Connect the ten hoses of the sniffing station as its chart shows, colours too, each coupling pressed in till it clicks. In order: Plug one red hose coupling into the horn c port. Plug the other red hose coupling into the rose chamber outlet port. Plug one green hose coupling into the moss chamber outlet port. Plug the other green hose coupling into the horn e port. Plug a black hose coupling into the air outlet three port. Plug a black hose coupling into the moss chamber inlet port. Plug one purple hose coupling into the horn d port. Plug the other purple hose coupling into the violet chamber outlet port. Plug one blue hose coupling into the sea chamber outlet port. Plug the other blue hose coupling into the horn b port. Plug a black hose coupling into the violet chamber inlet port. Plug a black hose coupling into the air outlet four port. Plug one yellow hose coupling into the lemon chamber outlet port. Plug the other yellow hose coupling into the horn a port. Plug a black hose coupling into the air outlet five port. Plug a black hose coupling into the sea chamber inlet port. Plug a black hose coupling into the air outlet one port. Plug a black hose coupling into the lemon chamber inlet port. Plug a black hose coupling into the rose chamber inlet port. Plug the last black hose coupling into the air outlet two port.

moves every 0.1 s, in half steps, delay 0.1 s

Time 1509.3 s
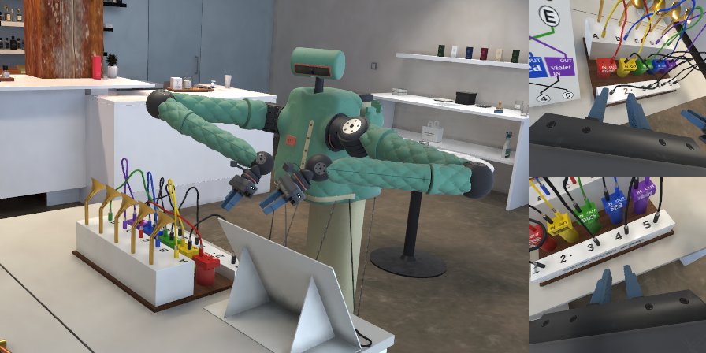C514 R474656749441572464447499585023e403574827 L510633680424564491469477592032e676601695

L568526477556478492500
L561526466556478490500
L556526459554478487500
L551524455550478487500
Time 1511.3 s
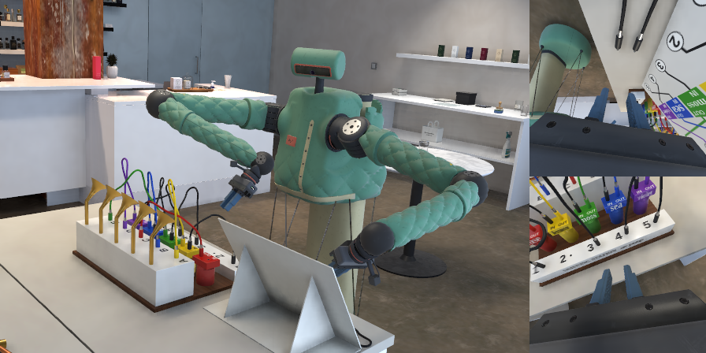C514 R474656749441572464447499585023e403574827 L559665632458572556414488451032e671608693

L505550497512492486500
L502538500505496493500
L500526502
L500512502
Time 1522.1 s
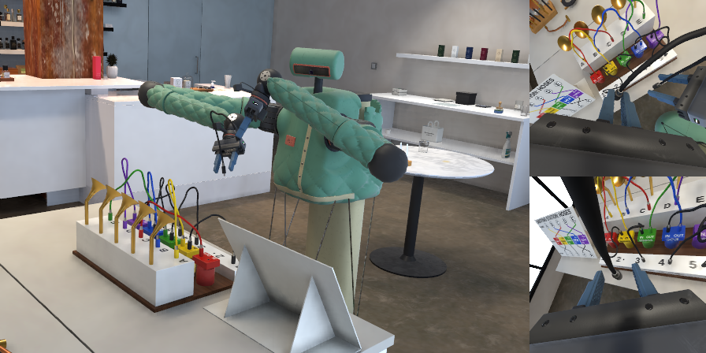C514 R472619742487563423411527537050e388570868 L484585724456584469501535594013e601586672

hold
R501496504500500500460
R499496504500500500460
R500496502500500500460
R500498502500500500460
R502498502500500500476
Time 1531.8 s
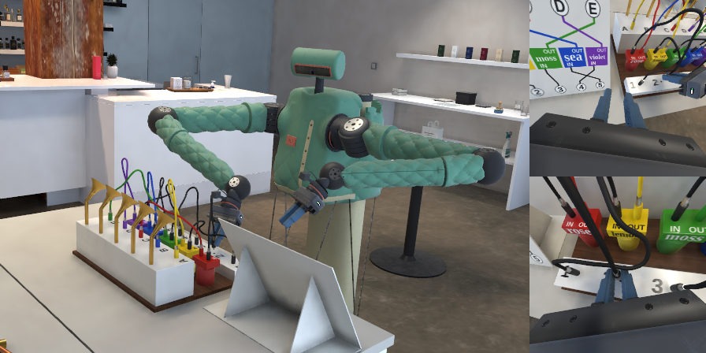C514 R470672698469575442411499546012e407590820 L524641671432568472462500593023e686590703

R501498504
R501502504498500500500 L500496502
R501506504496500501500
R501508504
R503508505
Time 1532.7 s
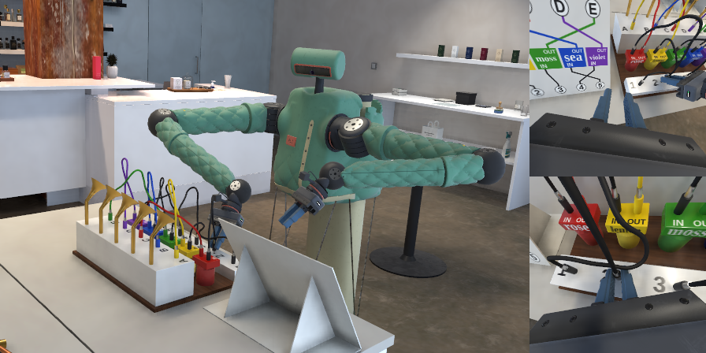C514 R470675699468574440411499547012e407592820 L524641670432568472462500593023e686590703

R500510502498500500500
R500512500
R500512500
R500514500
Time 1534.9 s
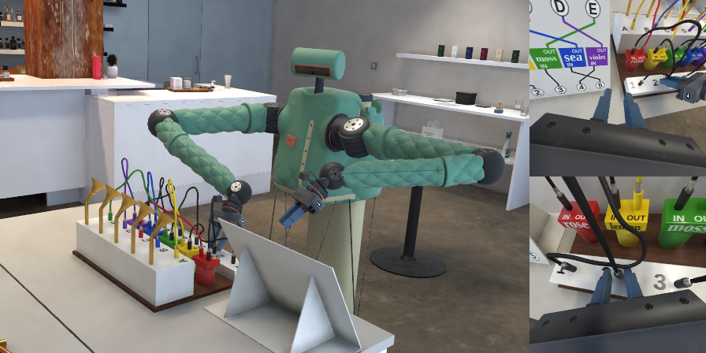C514 R471675700468573440412500547022e407592820 L524641670432568472462500593023e686590703

R512450530e497478506
R517446539
R519448549
R516452559
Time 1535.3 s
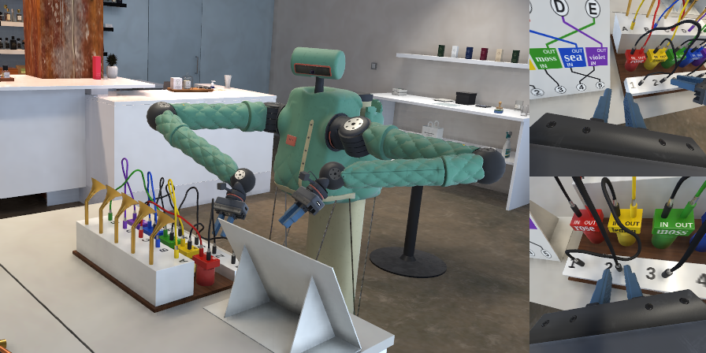C514 R474665706468573440412500547022e405586823 L524641671432568472462500593023e686590703

R504462571
R489470579
R472478585
R460484585
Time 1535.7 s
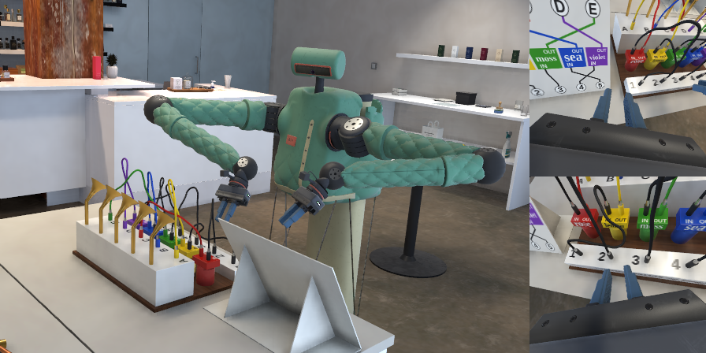C514 R474658721468573440411500547022e400580831 L524641670432568472462500593023e686590703

R457490575
R463494563
R474496545
R484496528
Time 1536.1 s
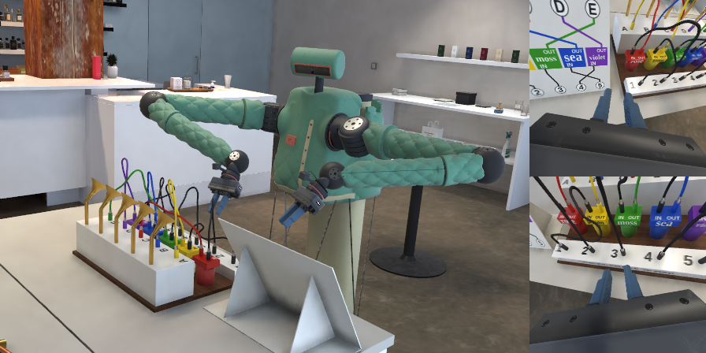C514 R465656735468573439412500547022e393578846 L524641671432568472462500593023e686590703

R492496513
hold
R499498504
hold
hold
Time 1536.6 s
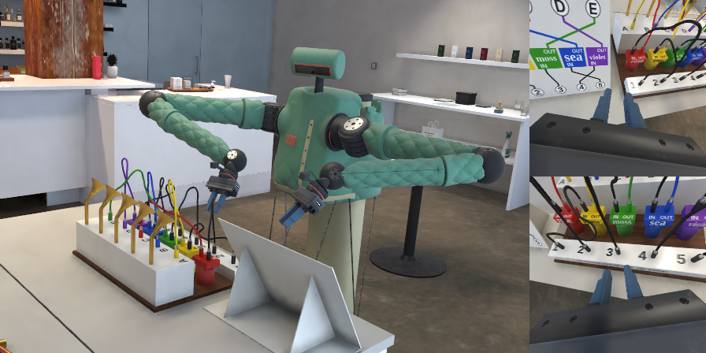C514 R464656737468573440412500547022e391578851 L524641670432568472462500593023e686590703

hold
R503490506500500500540 L503492506498500500540
R506480513500500500540 L505488509500500500540
R511462524500500500540 L511482512500500500540
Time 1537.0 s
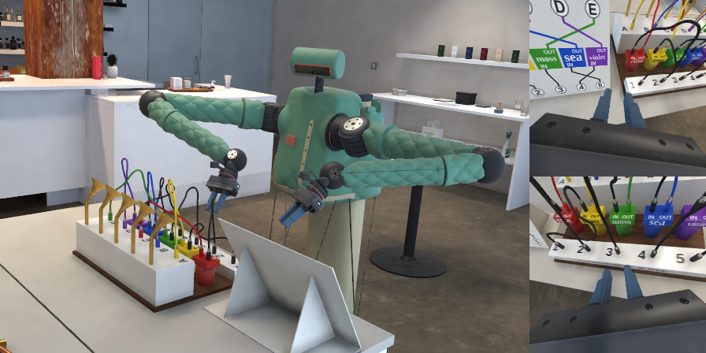C514 R464655738468573440412500547026e391578851 L524640671432568472462500593023e686590703

R513450534500500500533 L514476516500500500540
R515442538 L518472519500500500519
R517438539e499458518 L519470521
R517436539 L520468519
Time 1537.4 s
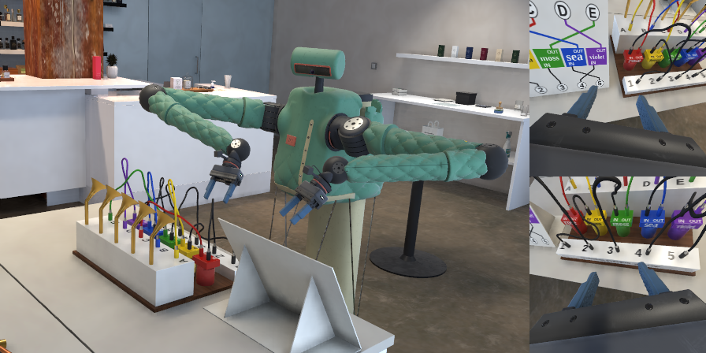C514 R467645744468573440412500547070e391572854 L527636674432568472462500593070e689587705

R517438539 L518470519
R517442539 L516472518
R515444536 L516474518
R512458528 L512478514e507504505
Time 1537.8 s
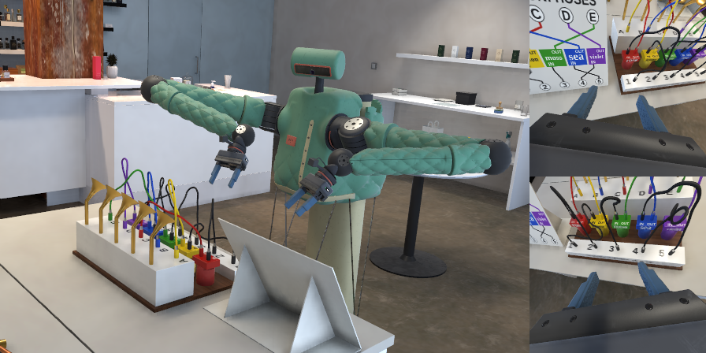C514 R470633752468573440412500547070e391563859 L531631677432568472462500593070e693584709

R507470519 L509484509e504506503
L503490506
R499496504 L501498504
hold
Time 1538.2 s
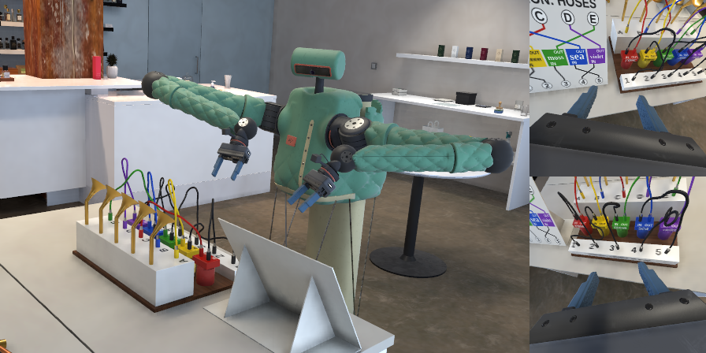C514 R472628754468573440412500547070e391559862 L532628678432568472462500593070e695583711

hold
hold
hold
hold
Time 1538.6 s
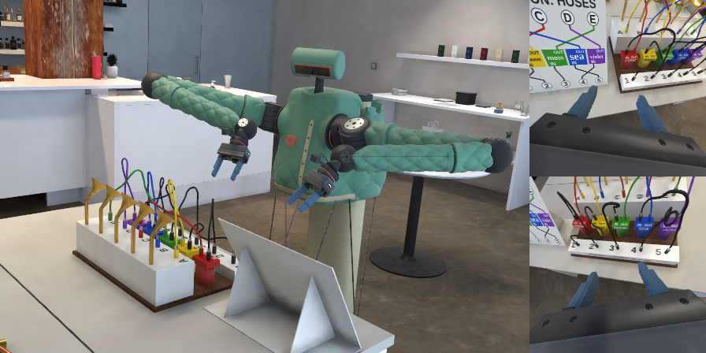C514 R472628754468573440412500547070e391559862 L532628678432568472462500593070e695583711

hold
hold
hold
hold
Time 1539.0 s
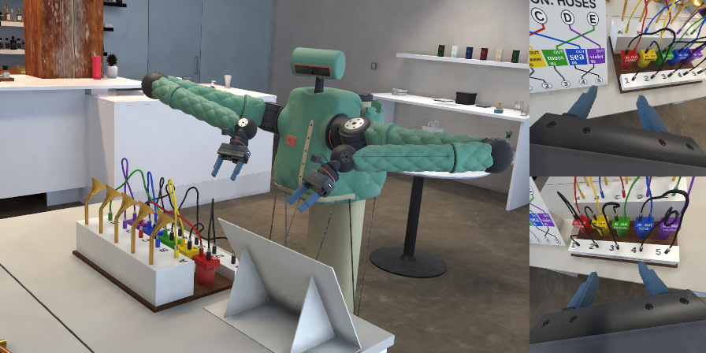C514 R472628754468573440412500547070e391559862 L532628678432568472462500593070e695583711

done
